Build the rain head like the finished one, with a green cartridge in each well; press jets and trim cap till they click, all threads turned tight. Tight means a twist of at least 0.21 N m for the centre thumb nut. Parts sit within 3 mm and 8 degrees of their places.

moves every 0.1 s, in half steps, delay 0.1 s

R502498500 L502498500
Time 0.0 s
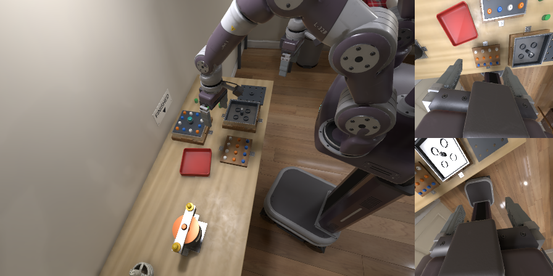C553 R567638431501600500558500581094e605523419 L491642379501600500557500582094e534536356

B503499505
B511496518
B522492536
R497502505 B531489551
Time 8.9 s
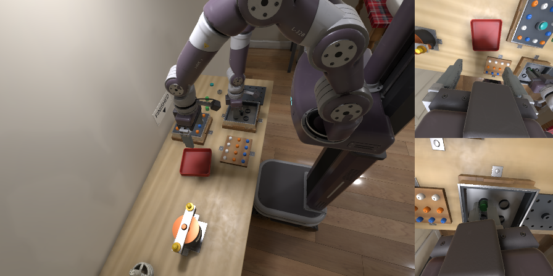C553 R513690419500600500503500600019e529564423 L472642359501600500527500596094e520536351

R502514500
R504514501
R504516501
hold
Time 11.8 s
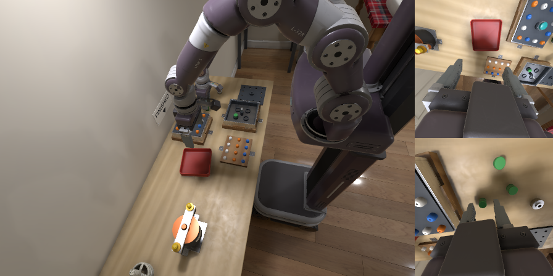C553 R476693444500600500528500596044e520581441 L472642359501600500527500596094e520536351

hold
R503508495
R505518493
R505520495
R504518497
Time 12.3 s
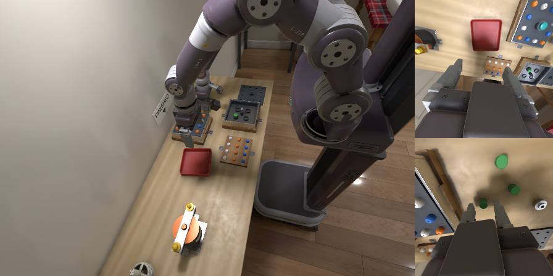C553 R476696443500600500529499596044e519584440 L472642359501600500527500596094e520536351

R502512500
hold
hold
R502496500498500500460
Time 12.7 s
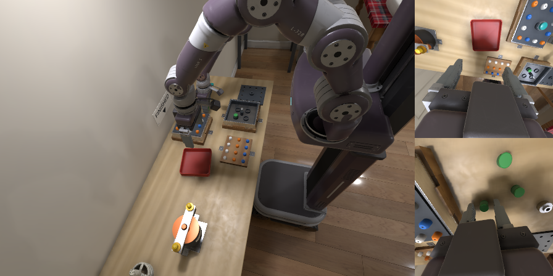C553 R476698442500600500528500596044e519585440 L472642359501600500527500596094e520536351

R502498500498500500460
R502500502500502500460
R502500502500500500481
R502500500500500500500
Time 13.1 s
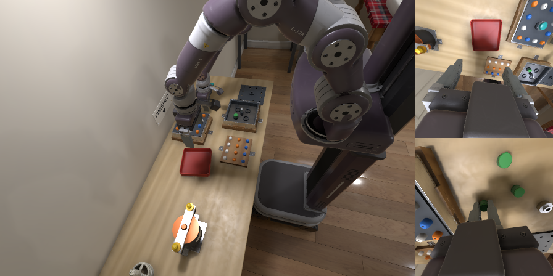C553 R476698442500600500529500596019e519585440 L472642359501600500527500596094e520536351

hold
hold
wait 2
R506482499500502502500
R516464497500504502500
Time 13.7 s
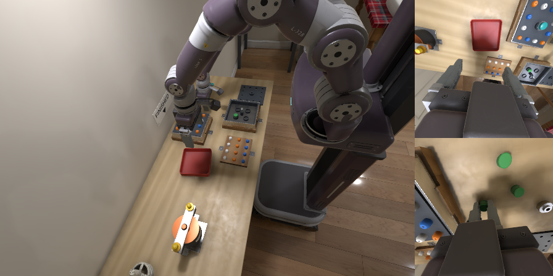C553 R477698442500600500529500596019e519584440 L472642359501600500527500596094e520536351

R543452489500508500500
R574446479500514498500
R593450474500516498500
R600460470500516498500
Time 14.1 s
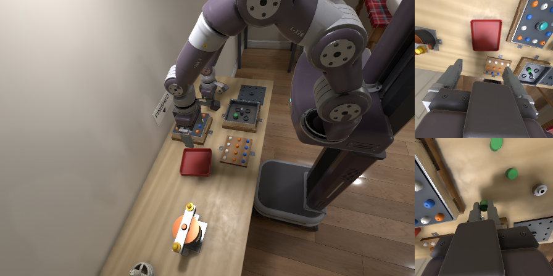C553 R487687439499600500537500593019e525568438 L472642359501600500527500596094e520536351

R604466470500516498500
R601468472500516498500
R587476477500516498500
R572490480498516498500
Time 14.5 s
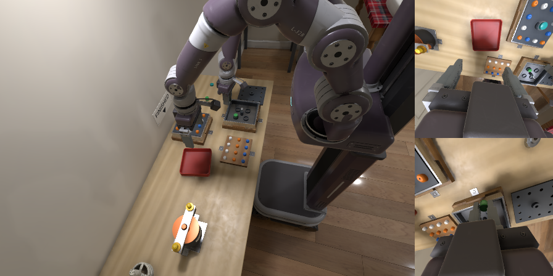C553 R509680433499600501548500588019e533556434 L472642359501600500527500596094e520536351

R547512488
R521530494500504498500
R508536499
R502528500
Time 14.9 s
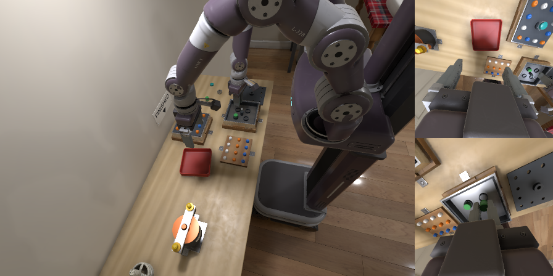C553 R517684431500600500553500585019e532559432 L472642359501600500527500596094e520536351

R502514500
hold
hold
hold
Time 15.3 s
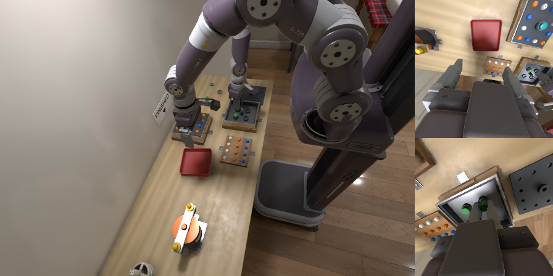C553 R517687431500600500553500585019e531561432 L472642359501600500527500596094e520536351

hold
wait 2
R500502500
R500506500
R500508500
